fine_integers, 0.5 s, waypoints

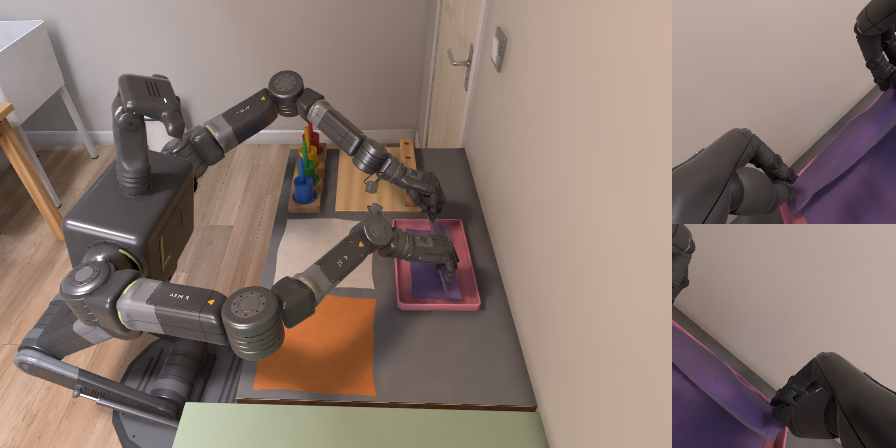R 749 29 92, 39 9 -92, 89 21 40, 0, tips 16 45 124, 22 54 127, 5 50 126, -12 46 122, -28 49 109. L 728 220 91, 39 -5 -92, -91 14 -39, 0, tips 14 -43 125, 25 -49 125, 7 -50 125, -10 -43 56, -22 -42 51. Base. Camera 633 -726 891, -12 73 -67, 99 14 -4
74884,2876,9154,17742,22351,4635,0,1604,4549,12415,2213,5359,12658,458,5010,12631,-1216,4634,12197,-2790,4932,10937,72819,22024,9092,-18556,21531,-4287,0,1437,-4316,12482,2515,-4882,12527,659,-4996,12516,-1005,-4341,5561,-2172,-4162,5082,0,0,0

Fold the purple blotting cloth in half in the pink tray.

71463,2697,5801,17949,22662,4094,0,1917,7676,10689,1902,3175,11663,543,3815,11975,-1217,4643,12202,-2781,4929,10937,69414,21958,5829,-18775,21840,-3907,0,1926,-7667,10785,1808,-3300,11822,486,-3457,11556,-999,-4307,5559,-2097,-4075,5158,7,-1,0
